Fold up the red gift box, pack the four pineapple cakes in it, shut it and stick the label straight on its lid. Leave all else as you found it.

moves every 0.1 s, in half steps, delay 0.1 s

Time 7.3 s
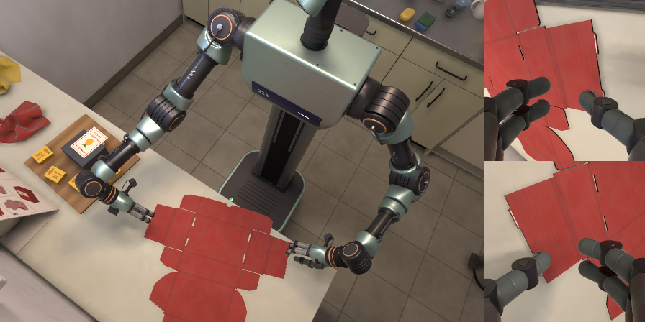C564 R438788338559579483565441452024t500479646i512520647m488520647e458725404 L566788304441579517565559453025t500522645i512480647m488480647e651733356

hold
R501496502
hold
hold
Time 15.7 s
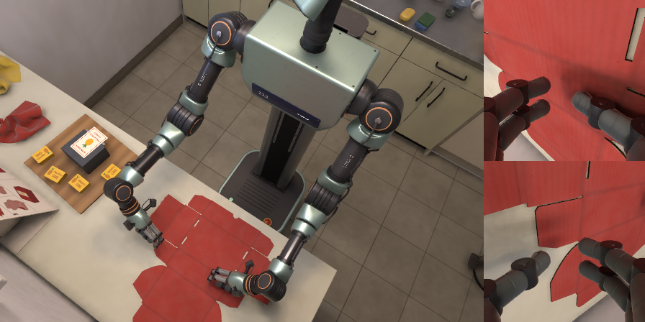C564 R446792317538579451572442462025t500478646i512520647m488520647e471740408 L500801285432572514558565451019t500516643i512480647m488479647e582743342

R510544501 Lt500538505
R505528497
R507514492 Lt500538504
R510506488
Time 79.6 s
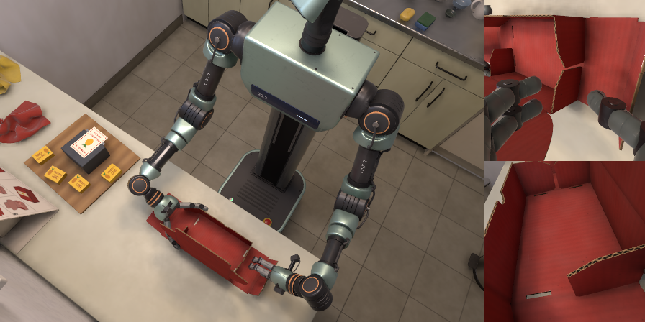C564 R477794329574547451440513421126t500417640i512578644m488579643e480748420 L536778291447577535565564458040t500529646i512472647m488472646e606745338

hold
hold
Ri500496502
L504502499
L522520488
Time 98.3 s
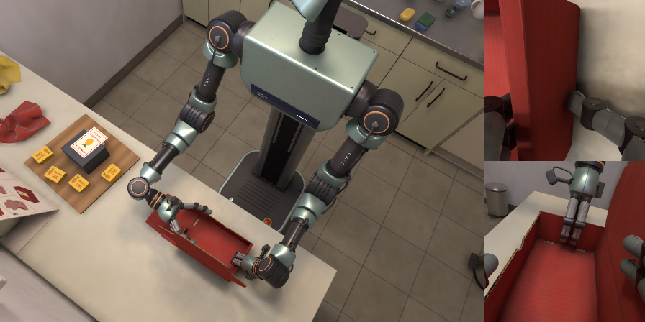C564 R487776323584527454461474412111t500430645i512558647m488558647e481747416 L521801299467591523576540449004t500510642i512488644m488489645e585748352

R589508441500500500500t500512500i500489500m500490500
R587508441t500511500i500495500m500496500
R585512442t500509500i500496500m500496500
R566520455t500509500 Lt500491497i500517492m500515492
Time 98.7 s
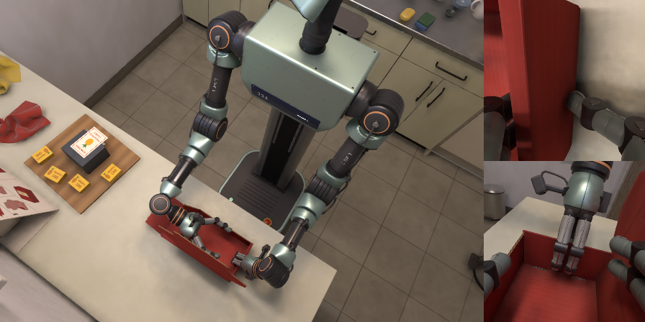C564 R505778311585527454461474412088t500443646i512548647m488548647e492746407 L521801299467591523576541449004t500510642i512488644m488489645e585748352

R547530468i500499500m500500499
R531536480i500493500m500494500
R521534486t500513500i500487499m500487499
R511520491t500522498i500480498m500481498
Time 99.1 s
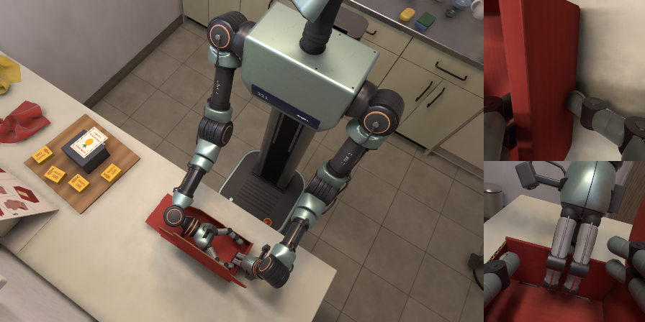C564 R515785305585527454461473412077t500450646i512544647m488545647e497744400 L521801299466591523576541449004t500510642i512488644m488489644e585748352

R505508497t500501500i500504500m500504500
Rt500493500
Ri500514501
Ri500506500
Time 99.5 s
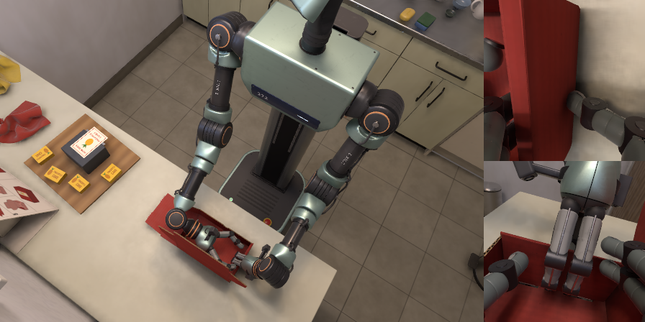C564 R516787304585527454461474412069t500456646i512543647m488542647e497742399 L521801299466591523576541449004t500510642i512488644m488489644e585748352

Rm500503500
R499498502t500493500i500506500m500510500
R499500504m500512499
R501502504500498500500m500512499
R501502504
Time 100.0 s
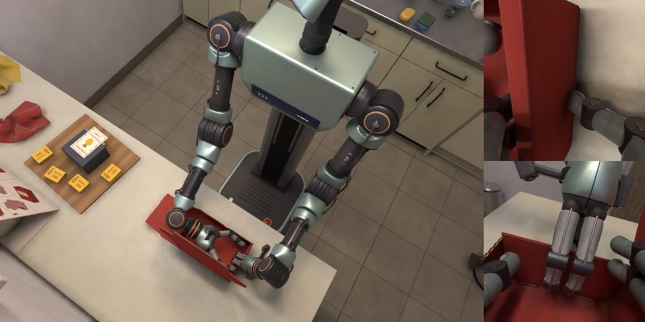C564 R516787304585527454461474412084t500449646i512550647m488550647e497743399 L521801299466591523576541449004t500510642i512488644m488489644e585748352

R501502504500496500500m500506499
R502504507m500503499
R502504507
Rm500500499
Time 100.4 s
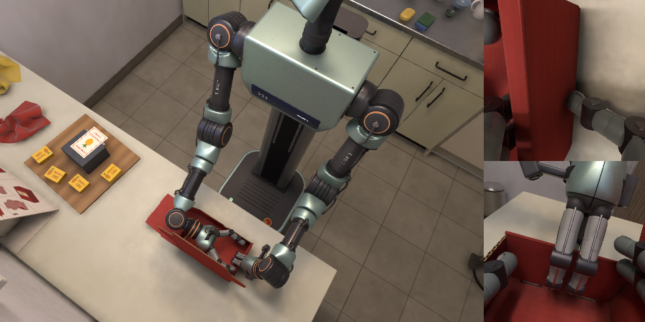C564 R516787305585527456462473411089t500448646i512552647m488557646e496742398 L521801299467591523576541449004t500510642i512488644m488489644e585748352

Rt500497500
Rt500497499m500499500
Rt500496499m500499500
R503500503t500501500i500498500m500496501 Lt500492497i500518491m500516492
R504494501t500509500i500492500m500490501
R506492502t500517499i500486500m500485501
Rt500517499i500486500m500485500
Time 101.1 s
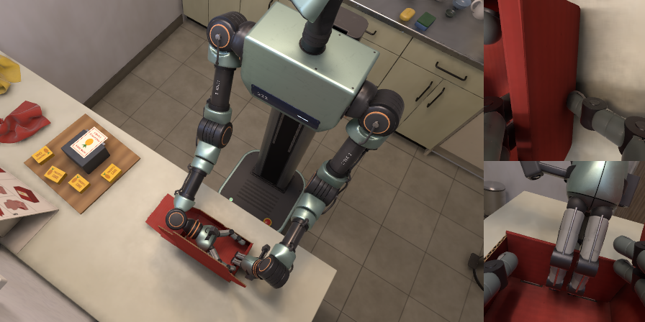C564 R516787305585528456463474411084t500450646i512550647m488552647e497742398 L521801299467591523576541449004t500510642i512488644m488489644e585748352

Rt500493500i500505500m500503500
Rt500487500i500509500
Ri500510499
R500498500i500504499
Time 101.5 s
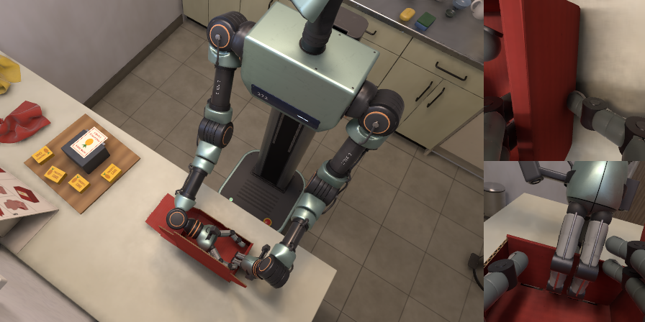C564 R517786305585527456463474411075t500454646i512547647m488546647e497743399 L521801299466591523575541449004t500510642i512488644m488489644e585748352

hold
Ri500499500 L500498500500500500500
Lt500492498
hold
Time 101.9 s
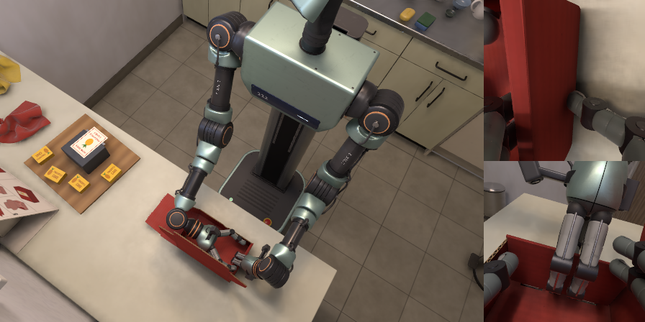C564 R517786305586527456463474411084t500449646i512551646m488550647e497743399 L521801299467591523576540449004t500510642i512488644m488489644e585748352

hold
hold
R503500503t500499500 L502508501
R505500504 L502512501
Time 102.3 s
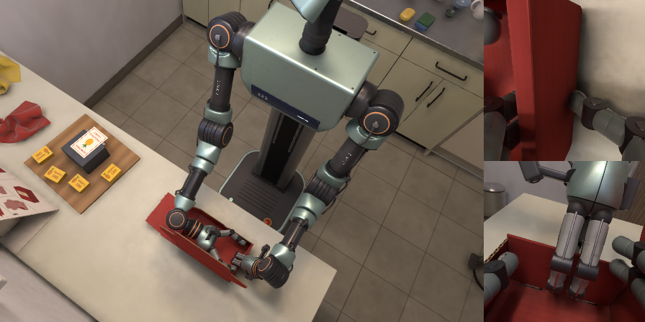C564 R517786305586527456463474411084t500449646i512550646m488550647e497743399 L521801299467592523576540449004t500511642i512489644m488489644e585748352

L502512501
L502512501
R502502501
hold
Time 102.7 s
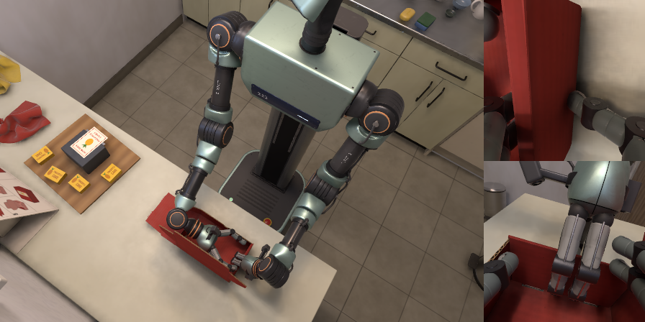C564 R517786305586527456463474411084t500449646i512550646m488550647e497742399 L521801299466591523576540448004t500510642i512489644m488489644e585748352

R502502501500500500500
R505506497500498500500t500498500
R507510496500494500500 L502512501
R507518498m500501500 L502516501
